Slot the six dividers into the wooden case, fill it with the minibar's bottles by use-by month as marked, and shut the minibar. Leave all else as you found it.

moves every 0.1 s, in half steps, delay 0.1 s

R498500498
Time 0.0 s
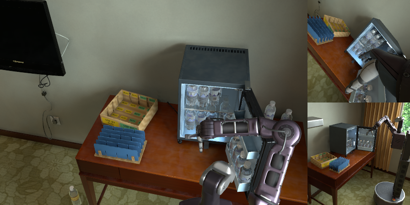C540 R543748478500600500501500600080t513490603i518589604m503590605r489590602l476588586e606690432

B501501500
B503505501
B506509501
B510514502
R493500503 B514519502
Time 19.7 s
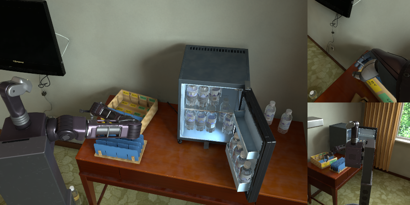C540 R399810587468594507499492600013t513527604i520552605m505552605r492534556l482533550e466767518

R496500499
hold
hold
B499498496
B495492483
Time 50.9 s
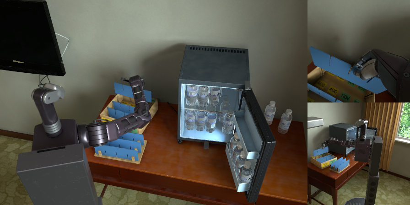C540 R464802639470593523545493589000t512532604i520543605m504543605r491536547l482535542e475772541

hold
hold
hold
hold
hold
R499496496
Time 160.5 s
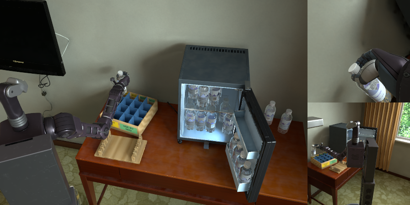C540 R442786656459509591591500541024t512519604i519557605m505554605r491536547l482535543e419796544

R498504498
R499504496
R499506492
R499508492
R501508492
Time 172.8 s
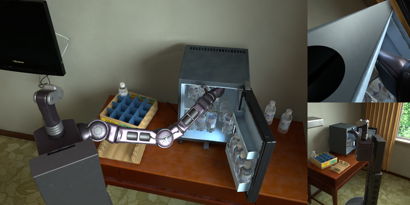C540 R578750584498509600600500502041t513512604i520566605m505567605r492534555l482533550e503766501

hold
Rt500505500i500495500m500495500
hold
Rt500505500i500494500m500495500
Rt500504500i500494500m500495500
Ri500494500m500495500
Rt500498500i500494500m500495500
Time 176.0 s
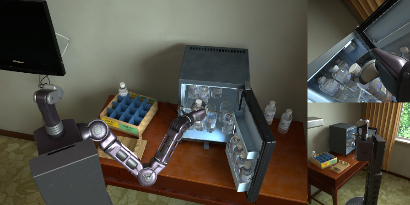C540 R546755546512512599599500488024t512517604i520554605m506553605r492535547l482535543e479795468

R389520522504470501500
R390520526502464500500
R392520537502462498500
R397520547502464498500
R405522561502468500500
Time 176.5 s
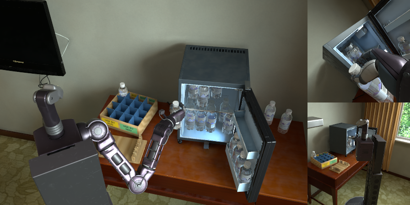C540 R515761554482510598598499518024t512517604i520554605m506553605r492535547l482535543e470799462

R414522575502474500500
R425522587502478500500t505522494i498490497r499501500
R433520594502482500500e499524567
R439520597502486500500e497522577
R443518600502488498500
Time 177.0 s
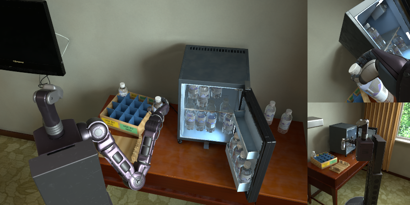C540 R498767573466508594594500534024t513517605i520555605m506552605r491536547l482535543e468805477

R445518600502488498500
R445518600502488500500
R445518598502488500500
R445518598502488500500
R447518599502490500500
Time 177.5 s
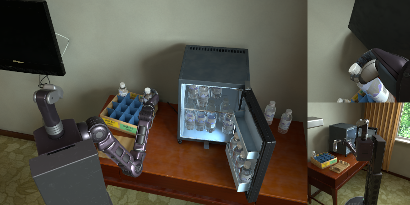C540 R482773601455506589589498545024t514517605i520555605m506552605r491536547l482535543e463809498

R447520599502490500500t503521494m499492497
R447518599502490498500
R447518597502488500500
R448518595502488500500
R448518593500490500500e492474570
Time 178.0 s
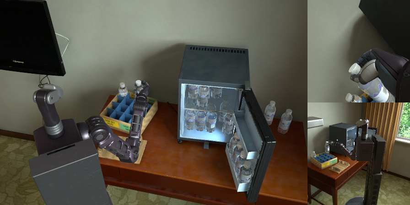C540 R468779627446504584584498554024t513517604i520555605m506553605r491536547l482535543e458806517

R453516583500494500500
R460516570
R466514557
R470512546
R478508537
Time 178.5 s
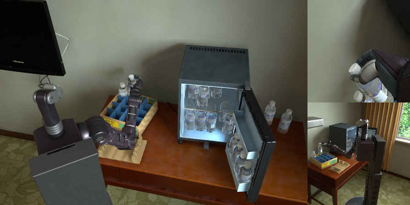C540 R458783645444504583583498556024t513517604i519555605m506553605r491536547l482535543e453801532

R483506528
R490502512t502521494i499489496m499492497
R496498501
hold
hold
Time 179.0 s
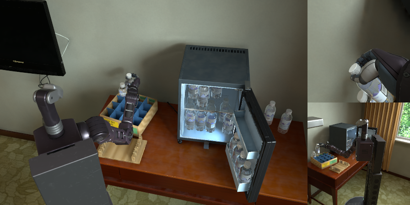C540 R456785649444504583583498556024t512518604i520555605m505553605r491536547l482535543e451799535

hold
hold
hold
R501494494
hold
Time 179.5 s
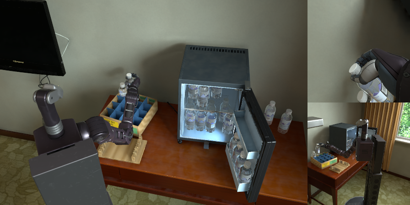C540 R456785649444504583583498556024t512518604i520555605m505553605r491536547l482535543e451799535

hold
hold
hold
R498498498
R496502499
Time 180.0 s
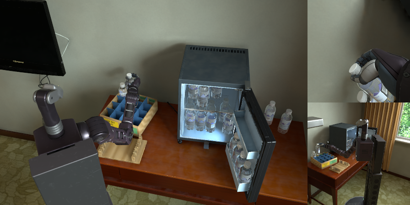C540 R456784649444504583583498556024t512518604i520555605m505553605r491536547l482535543e451799535

R496502501
R493504503
R493502503
R493504503
R496504499
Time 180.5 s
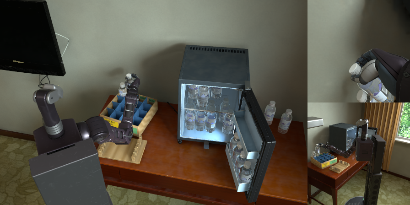C540 R455786650444504583583498556024t512518604i520555605m505553605r491536547l482535543e450799536

R499506494
R501508492
R501506492
R501506492
R499508492
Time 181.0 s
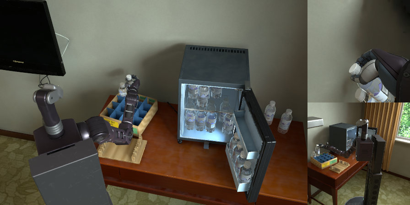C540 R456789649444504583583498556024t512518604i520555605m505553605r491536547l482535543e451799534

R499506492
R499502494t505521495
hold
hold
R501512504498500502500
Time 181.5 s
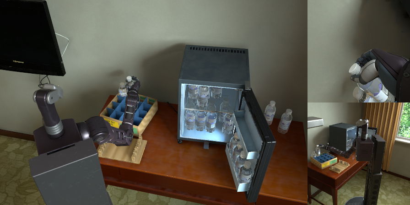C540 R456790649444504583583498556024t513517605i520555605m505553605r491536547l482535543e451800534

R504530511495500503500
R502544511495500503500
R501554504
R498556500
R498552498
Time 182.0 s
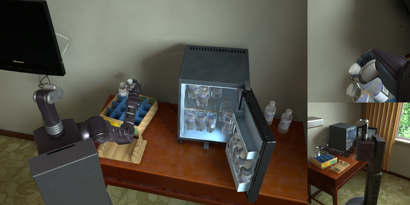C540 R457801651444505583583501556024t513517605i520555605m505553605r491536547l482535543e454798535

R499542496
R501528496
R499512496
R498500498
hold
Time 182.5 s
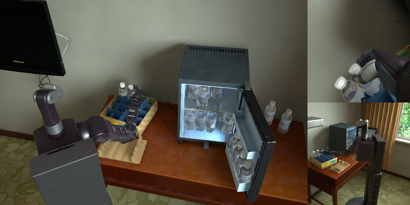C540 R457809651444505583583501556024t513517605i520555605m505553605r491536547l482535543e456796536

hold
hold
R499496496t501511498i500494499m500496499
Rt501500500i500499500m500499500
Rt500498500i500502500m500502500
Rt501496500i500504500m500504500
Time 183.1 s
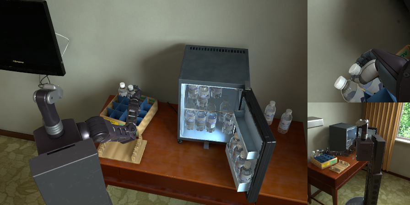C540 R457809651444505583583501556027t512515605i520556605m505554606r491536547l482535543e456796536

Rt501492500i500511500m500514500r500500501l500500501
Rt501495500m500515499r500500503l500499504
Rt500499500i500506500m500510499r500498505
Rt500502500m500502500r500499503l500499502
Rt500502500m500498500r500498503l501499503
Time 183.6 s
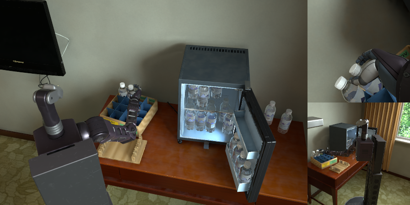C540 R457809651444505583583501556043t513511605i520566605m505568605r491534552l482533547e456796536

Rt500502500r500499503
R501494494l501499502
R504488488r500500502l500500502
R507478483
R510468479
R515456474
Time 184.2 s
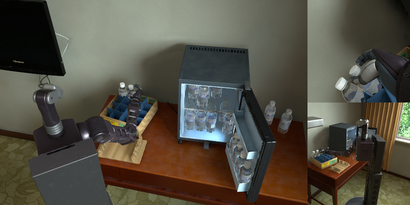C540 R458806649444505583583501556042t513512605i520566605m505567605r491534555l482533550e456799533

R522438463
R529432446500502500500
R537438427498506500500
R541448414498508500500e507530434
R544456408498510500500e512526431
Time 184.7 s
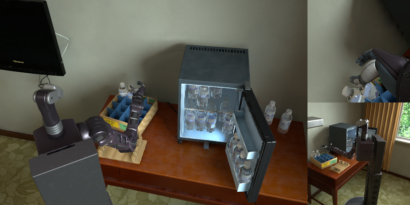C540 R467791633447507584585502553042t513512605i520566605m505567605r491534555l482533550e456806520

R544462406498510500500
R544464408498510498500
R542464408500510498500
R542466408500510500500
R544468408498510500500
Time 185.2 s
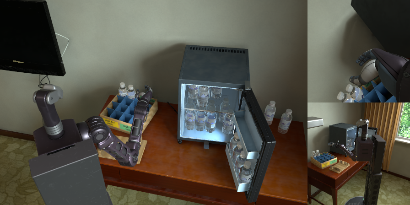C540 R478782611455509589589502545042t513512605i520566605m505567605r491534555l482533550e460810502

R544468408498508498500
R544468408498508498500
R544470408498508500500e531484424
R544472406498508500500
R544472408498508500500
